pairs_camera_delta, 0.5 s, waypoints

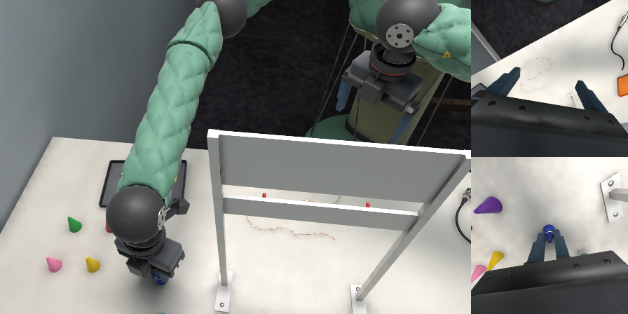R -149 225 733, 1 66 75, 91 31 -29, 19. L 253 -71 719, 1 61 79, 71 55 -44, 110. Camera 746, -1 -62 -79

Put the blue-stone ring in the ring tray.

R: position x=+1 y=-6 z=-8 rotation rx=+0.7 ry=-1.1 rz=+0.7 grip=-6 | L: position x=+1 y=+0 z=+0 rotation rx=-0.1 ry=+0.0 rz=+0.0
